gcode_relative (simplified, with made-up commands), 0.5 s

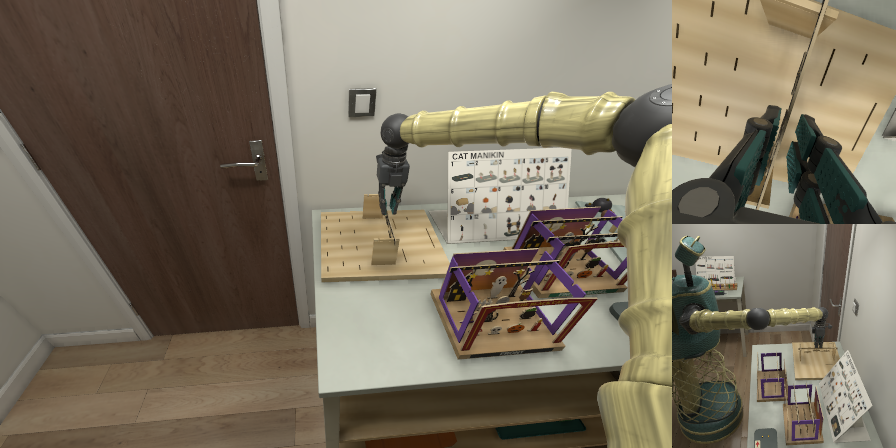R 853 -294 157, -1 0 -100, -12 -99 0, 19. Base. Camera 136 -15 672, 78 -13 -61, -16 -99 0

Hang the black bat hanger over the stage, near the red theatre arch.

G91 G1 X-0.4 Y0.2 Z-28.6 A0.1 B0.0 C-0.5 S19.0
